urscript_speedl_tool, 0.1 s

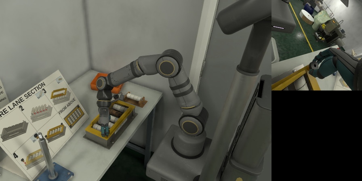R -114 730 701, -1 100 0, -4 0 -100, 22, tips 13 21 104, 20 55 105, 5 55 104. Base. Camera 1582, 2 58 82, 100 -3 0

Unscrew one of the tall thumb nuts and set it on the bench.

speedl(in_tool([0.000, 0.000, 0.000, -0.02, 0.00, -1.95]), a=5)
rq_move(234)
set_thumb([0.000, 0.000, 0.000])
set_index([0.000, 0.000, 0.000])
set_middle([0.000, 0.000, 0.000])
set_base([0.000, 0.000, 0.00])
